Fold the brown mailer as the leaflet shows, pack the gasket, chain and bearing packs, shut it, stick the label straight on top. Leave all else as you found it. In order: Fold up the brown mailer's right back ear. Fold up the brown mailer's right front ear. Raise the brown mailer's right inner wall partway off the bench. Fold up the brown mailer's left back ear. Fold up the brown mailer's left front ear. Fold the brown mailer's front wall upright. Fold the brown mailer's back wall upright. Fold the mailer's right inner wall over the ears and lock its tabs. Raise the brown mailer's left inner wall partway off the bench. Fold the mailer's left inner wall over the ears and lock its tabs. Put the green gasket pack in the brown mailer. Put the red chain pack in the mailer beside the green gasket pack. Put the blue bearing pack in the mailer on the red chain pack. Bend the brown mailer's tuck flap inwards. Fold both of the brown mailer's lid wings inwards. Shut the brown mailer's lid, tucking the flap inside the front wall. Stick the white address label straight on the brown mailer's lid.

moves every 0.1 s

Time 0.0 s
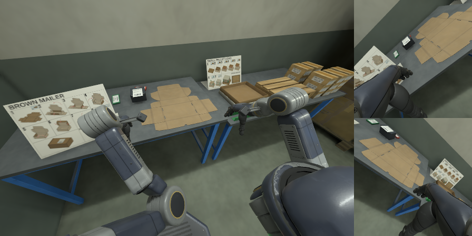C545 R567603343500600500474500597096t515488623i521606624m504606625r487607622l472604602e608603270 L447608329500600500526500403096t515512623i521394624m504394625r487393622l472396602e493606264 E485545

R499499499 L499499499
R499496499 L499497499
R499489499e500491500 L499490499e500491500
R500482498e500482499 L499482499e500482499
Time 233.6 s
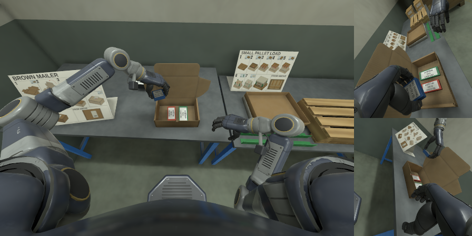C558 R554627308491599506418489557066t515506624i522587625m504587625r487588622l473590609e566631240 L479611353499600504404500471050t515484624i521419625m504419625r487419622l472420609e395571295 E500557

L526538508502518500500
L525538507502517500500
L522540505502515500500
L517541504502512500500e523519509
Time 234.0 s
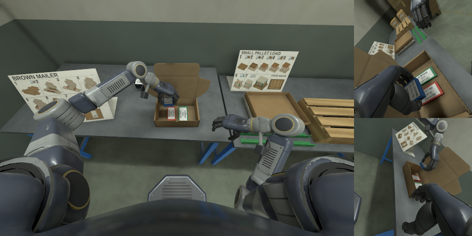C558 R554627308491599506418489557066t515506624i522587625m504587625r487588622l473590609e566631240 L488627356500600506400500493050t515484624i521419625m504419625r487419622l472420609e407581301 E500557

L509541502501507500500e516517503
L503539500e510518498
L500537499501500500500e507518496
L499533499e507516496
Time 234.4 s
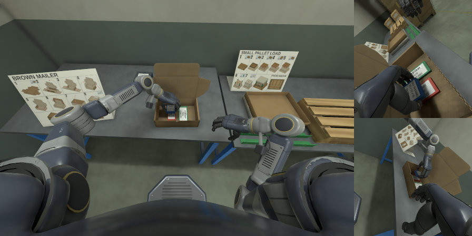C558 R554627308491599506418489557066t515506624i522587625m504587625r487588622l473590609e566631240 L491645357500600507400500499050t515484624i521419625m504419625r487419622l472420609e412588301 E500557

L500524499e506511497
L500515499
L500507499
hold
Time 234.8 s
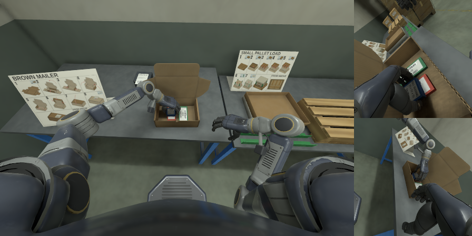C558 R554627308491599506418489557066t515506624i522587625m504587625r487588622l473590609e566631240 L491654357500600507400500499050t515484624i521419625m504419625r487419622l472420609e414592300 E500557

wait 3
L499498499
hold
L499498499
hold
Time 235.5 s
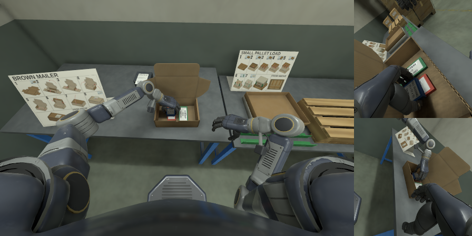C558 R554627308491599506418489557066t515506624i522587625m504587625r487588622l473590609e566631240 L491653357500600507400500499050t515484624i521419625m504419625r487419622l472420609e413592300 E500557

hold
Lt502472493
Lt501478495i500512498m500505499r500504499
Lt501482497i500510499m500503500
Lt500491499i500505500m500502500r500502500
Lt499500500i500501500m500501500r500500501
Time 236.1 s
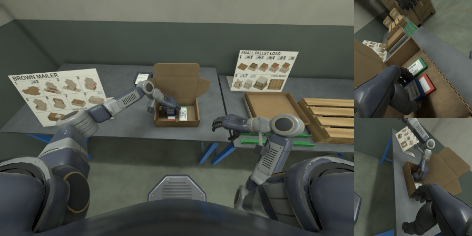C558 R554627308491599506418489557066t515506624i522587625m504587625r487588622l473590609e566631240 L491653357500600507400500499051t515485624i521418625m504418625r487419621l472420609e413592300 E500557

Lt500501500i500499500m500498500r500498500l500498500
Lt500502500i500497500m500497500r500497500l500496500
Li500498500l500497500
Lt500502500i500497500m500497500r500497500l500497500
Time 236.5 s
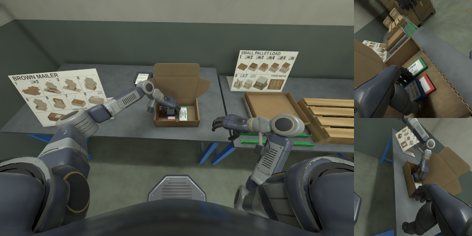C558 R554627308491599506418489557066t515506624i522587625m504587625r487588622l473590609e566631240 L491653357500600507400500499057t515488625i521416625m504416625r487416622l472416609e413592300 E500557

Lt500503500i500499500m500499500r500499500l500497500
Lt500505500m500501500
Lt500505500i500498500m500499500r500498500l500497500
Ll500497500
Li500499500m500498500
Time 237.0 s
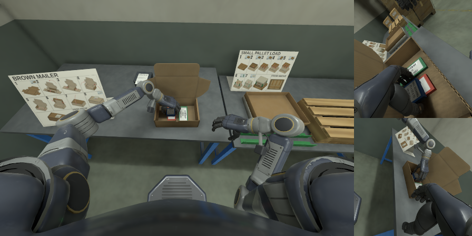C558 R554627308491599506418489557066t515506624i522587625m504587625r487588622l473590609e566631240 L491653357500600507400500499064t515493625i521413625m504414625r487414622l472411609e413592300 E500557

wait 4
L500500499
hold
hold
hold
R501493506498503502500t500504500i499499500r500498500l500498501 L500485499i500499500m500499500r501498500l500499500
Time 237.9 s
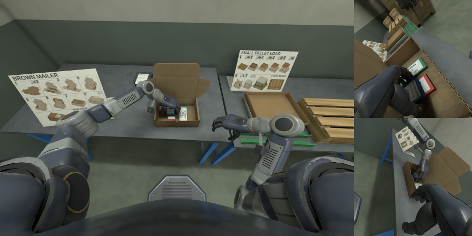C558 R554627308491599506418489557066t515506624i522587625m504587625r487588622l473590609e566631240 L491653357500600507400500499065t515494625i521413625m504413625r487413622l472410609e413592300 E500557

R503487513497505505500t500510500i499496500m500498500r500495500l500496501 L500470499
R504485516496506506500t500503500i500499500m500499500r500496500 L499458498r500499500e492480506
R503485516496506506500t501511500i500494500m500496500r500495500l500495500 L498454497499499500500r500502500l500501500e490478505
R502484516497506506500t500501500i500497500r500497500l500499499 L494465494498494498500t500495500i500503500m500502500r500502500e487486499
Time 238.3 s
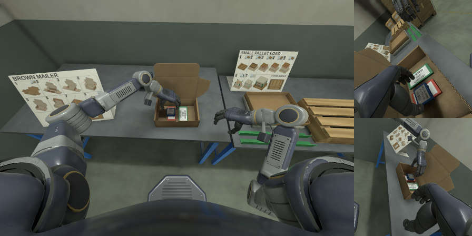C558 R555621315483599501425486564056t515513624i521584626m504585625r487583622l473584610e579627246 L490637356500600507400500499066t515494625i521412625m504412625r488412622l472412609e409585301 E500557

R502484516497506506500t500502500i500495500m500495500r500496500l500497499 L492480492496489496500t500497500m500503500r500503500l500501500
R502484516496506506500i500496500m500495500r500497500l500497500 L490490491495486495500t500494500i500503500m500502500l500499499
R502485516496506506500t500503500i500498500m500499500r500496500l500496500 L489494491494484494500t500486499i500508500m500505500r500504500l499500499
R501486516497506506500t501514498i500494499m500498499r500497500l500496500 L489497490494483494500t500498500i500501500m500501500l499499499
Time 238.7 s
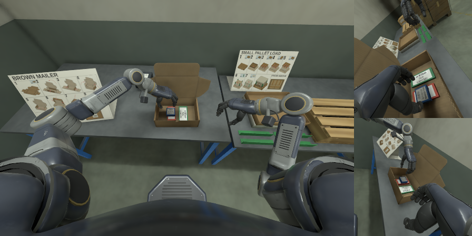C558 R556613322474597497432484572048t515516624i521579626m504580625r487578622l473580609e588623253 L487630353507600501403506478054t515486624i521418626m504416625r488416622l473417611e402585296 E500557

R501486516497506506500t500504500i500495500m500495500r500496500l500495500 L489498489495483495500t500491499i500506500m500505500r500504500l499501498
R501486516496506506500i500496500m500496500r500497500 L489499489495484495500t500504500i500501500m500503500l499500499
R500486515496506506500t499499501i500496500m500496501r500495500l500496500 L488499489494484494500t500501500i500503500m500504500r500504500l499495498e485505479
R499487516497506506500m500496500 L488499489494484494500m500503500l500500499
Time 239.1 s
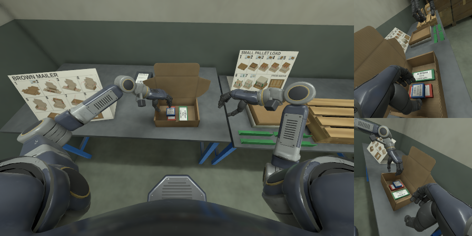C558 R556607329465593494441483579038t515521624i521573625m504575625r487574622l473575609e593619259 L482630348516599495412511454048t515484624i521421626m504420625r488420622l472417610e395588286 E500557

R498487516497506506500t500503500i500497500m500495500r500497500l500497500 L488498489495484494500t500498500i500503500m500504500r500504500
R497485519496507507500t500503500m500499500 L488499489495483495500t500494500i500503500m500501500l500506500
R496483521495508508500t501511498i500494499m500498499 L488499489494483495500t500498500i500503500m500503500r500503500l500502500
R495482524494509508500t500503500i500499500m500499500 L489499490494484494500t500496500i500503500l500504500
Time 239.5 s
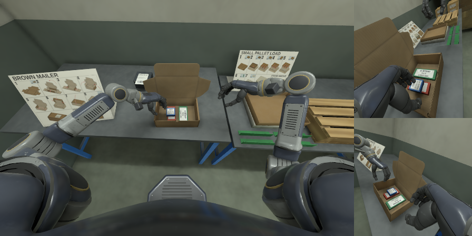C558 R554601338454589492451482585029t515527624i521569625m504572625r487571622l473572609e595615266 L477630343526596492428513432041t515480624i521425626m504423625r488424622l472421609e390592276 E500557

R493482527494510509500t500497500m500498500e506486520 L490499491495484494500t501489498i500507499m500505499r500504500l500505500e492505480
R490482528494510510500 L491499493495484495500t500498500i500502500m500501500
R489482527494510510500 L492499494494484495500t500492498i500506499m500503499r500504500l500504500
R488482528494510509500i500501500 L494499496494484494500t499502501i500501500m500503500
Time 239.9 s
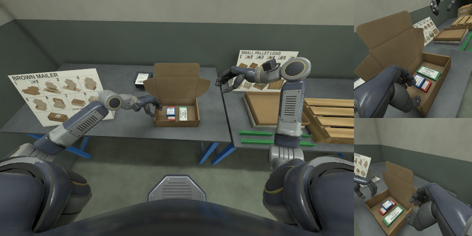C558 R550592351441580491467485593030t515524624i521569625m504570625r487571622l473572609e597609275 L473629341536593492449512415031t516474624i521430625m504427625r488428622l472426609e387594267 E500557

R487483528494510509500 L496499498495484495500t500497500i500502500m500501500
R486484527494510510500 L497500501495484495500t501490498i500506499m500503500
R486484527495510510500 L498500503494483494500t500503500i500499500m500501500
R487483527495510509500 L500500504494483494500t499506501
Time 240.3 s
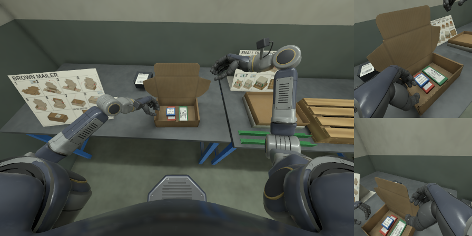C558 R543585364429570494483491598031t515524624i521570625m504570625r487571622l473572609e595604284 L472629341546589494473508404021t516468623i521434624m504430625r488430622l472427609e389599262 E500557

R487483527494510509500 L501499506495484495500i500496501
R486483527494510510500e494487517 L503499509495484495500
R487485525494510509500 L504500509495485495500
R492491515497506505500 L503500505497490497500
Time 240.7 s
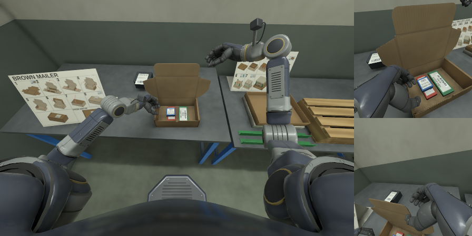C558 R538578375420560498496498600031t515524624i521570625m504570625r487571622l473572609e592599292 L474629345553585499495502400031t515476624i521430625m504430625r488430622l472427609e394605262 E500557

R497496504500502502500 L501500501
L500499499500500500500
hold
hold
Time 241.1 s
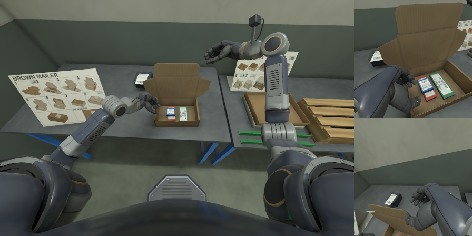C558 R536577378418557500500500600031t515524624i521570625m504570625r487571622l473572609e591599292 L474629346555584500500500400031t515476624i521430625m504430625r488430622l472427609e394606262 E500557

R490507499t500502500i500498500m500498500r500498500l500498500 L501510500e501501500
R479515500t500503500m500499500r500496500l500497500 L502519501e503505498
R475517500t500502500i500498500m500498500r500497500 L501517501e504506498
R475516500t500502500m500499500r500497500l500497500 L500510500e503503498
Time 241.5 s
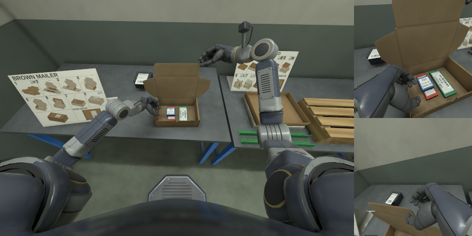C558 R529582378418557500500500600027t515526624i521568625m504568625r487567622l473570609e588602292 L475635346555584500500500400031t515476624i521430625m504430625r488430622l472427609e395607261 E500557

R476516500t500508498i500496499m500498499r500498500 L499506499e502502498
R478516499t500499500i501500500m500501500 L500506498e501502499
R486510499t500505499i500497499m500499500 L500506498
Rt500499502i500499501m500498501
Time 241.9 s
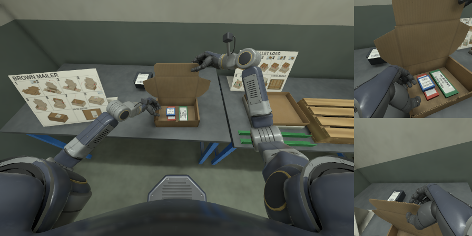C558 R520588378418557500500500600023t515529623i521566625m504568625r487566622l473568609e584605292 L474636347555584501500502400031t515476624i521430625m504430625r489430621l472427609e396608261 E500557

Rt500502500i500499500m500500501 Lr498499501
Rt501509498i500495499m500498499r500497500l500497500
Rt499500500i499500500m500499500
Rt500504500i500498500m500498500 Lr498498502
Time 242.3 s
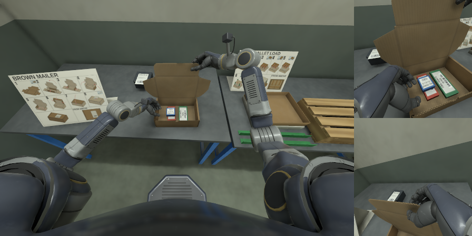C558 R520588379418557500500500600014t516535623i521563624m504566625r487564622l473566609e584605292 L474636347554584502500502400031t515476624i521430625m504430625r488430621l472427609e395608261 E500557

Rt499497502i500500501m500498501 Lr497498502
Rt500502500i500499500m500499500
Rt501510497i500495499m500497499
Rt500501500i500497500m500496500r500497500l500497500 Lr498497501
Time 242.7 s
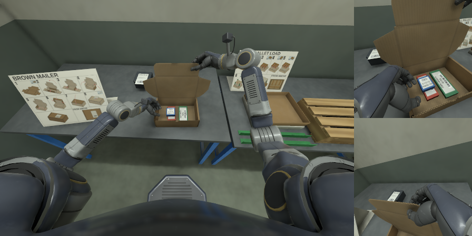C558 R520588379418557500500500600007t516539623i521560624m504563625r487563622l473565609e584605292 L474636347554584502500502400031t515476624i521430625m504430625r488430621l472427609e395608261 E500557

Rt500501500i500499500m500499500
Rt500505498i500497499m500498499r500498500 Lr498497502
Rt501515495i500493498m500496499
Rt499498502i500499501m500498501r500498500l500497500
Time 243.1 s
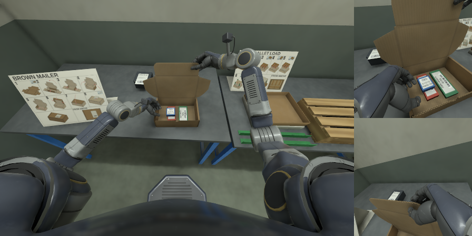C558 R520588379418557500500500600000t516543622i521558624m504559624r488560622l473562609e584605292 L474636347554584502500502400031t515476624i521430625m504430625r488430621l472427609e395608261 E500557

Rt499491503i500504501r500497500
Rt500498500i500499499m500501500r500497500l500497500 Lr498496502
Rt502512496i500492498m500496499r500499500l500499500
Ri500492498m500496498r500496500l500496500
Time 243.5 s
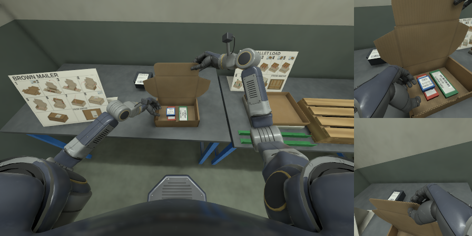C558 R520588379418557500500500600000t516542622i521556625m504557625r487557622l473559609e584605292 L474635347554584502500502400031t515476624i521430625m504430625r488430622l472427609e395608261 E500557

Rt500494501i500503501m500496500r500495500l500495500
Rt500497501i500501500m500501500r500497500l500497500
Rt500507498i499497499m500499500 Lr497495501
Rt501516494i499492497m500498498r500497499
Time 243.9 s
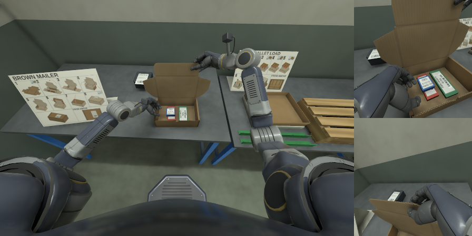C558 R520588379418557500500500600000t515541623i521556624m504556625r487555622l472555609e584605292 L474636347554584502500502400031t515476624i521430625m504430625r487430621l472427609e395608261 E500557

Rt502516493i499492497m500496498
R499500499501500500500i500492497r501496498
R500501494508500500500t501514494r501495498
R500502487515500500500r501496498 Lr498495502
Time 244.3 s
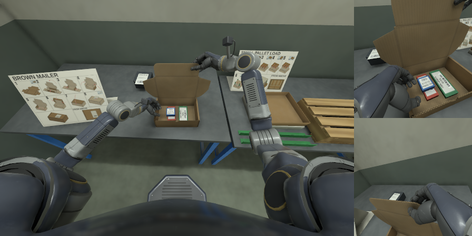C558 R520588377418557505499491600000t516542622i521556624m504555624r487553622l472555609e584607290 L475636347554584502500502400031t515476624i521430625m504430625r487430621l472427609e395608261 E500557

R500503484518500500500t501513495
R500504485518500500500
R500506485519500500500i499491497r500499499
R499506486519500500500
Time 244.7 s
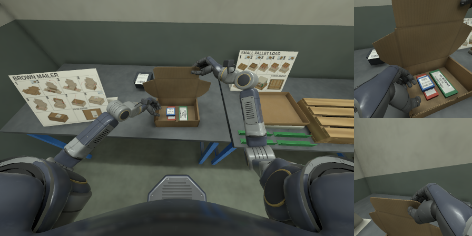C558 R520589371418553521500463593000t517544622i521557625m504555624r488552621l472555609e580618278 L475636347554584502500502400031t515476624i521430625m504430625r487429621l472427609e395608261 E500557

R499507486518500500500t499512495i499489496
R499509487518500500500 Lr498496502
R499511489519500500500
R499513491519499500500i500487495l500499500
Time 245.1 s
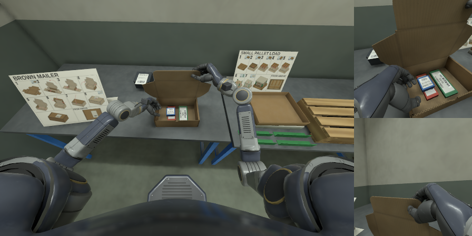C557 R520591367418544536500438578000t519546621i521559625m504555624r488552620l472555609e573626265 L475636347554584502500502400031t515476624i521430625m504430625r487429622l472427609e395608262 E500557

R499514493518499500500t497509496i500486494 Lr498496502
R499515493518500499500
R498516493518500499500t494506498i498482494
R498518495518499499500t492504498i498481493m501497499
